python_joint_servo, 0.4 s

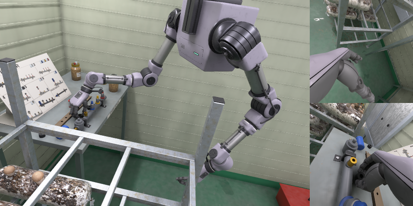R joints 15 6 79 29 -65 -41, 544 -254 901, 0 0 -100, 82 58 0, 21, tips 15 29 124, 22 64 125, 5 65 125, -11 40 62, -27 38 56. L joints -49 3 88 89 -21 0, 49 136 758, 29 -85 -44, -56 -52 64, 96, tips 15 12 123, 26 -105 124, 5 -106 125, -16 -106 122, -40 -102 103. Torso joints 788. Base. Camera 547 742 1546, -36 -80 -48, -93 34 13
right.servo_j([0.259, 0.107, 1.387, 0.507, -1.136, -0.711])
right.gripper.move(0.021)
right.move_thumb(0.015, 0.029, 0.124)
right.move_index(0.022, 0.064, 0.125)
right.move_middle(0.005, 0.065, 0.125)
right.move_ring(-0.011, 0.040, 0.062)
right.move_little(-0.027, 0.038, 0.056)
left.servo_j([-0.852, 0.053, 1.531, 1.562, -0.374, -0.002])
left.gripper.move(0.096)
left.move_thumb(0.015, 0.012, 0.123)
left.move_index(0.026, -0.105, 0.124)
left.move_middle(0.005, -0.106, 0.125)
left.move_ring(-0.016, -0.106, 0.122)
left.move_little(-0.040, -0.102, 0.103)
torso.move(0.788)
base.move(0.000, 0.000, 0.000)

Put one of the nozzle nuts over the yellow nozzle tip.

right.servo_j([0.218, 0.146, 1.635, 0.490, -1.306, -0.568])
right.gripper.move(0.006)
right.move_thumb(0.016, 0.041, 0.121)
right.move_index(0.022, 0.059, 0.124)
right.move_middle(0.005, 0.058, 0.123)
right.move_ring(-0.011, 0.041, 0.058)
right.move_little(-0.027, 0.038, 0.053)
left.servo_j([-0.853, 0.052, 1.530, 1.563, -0.374, -0.004])
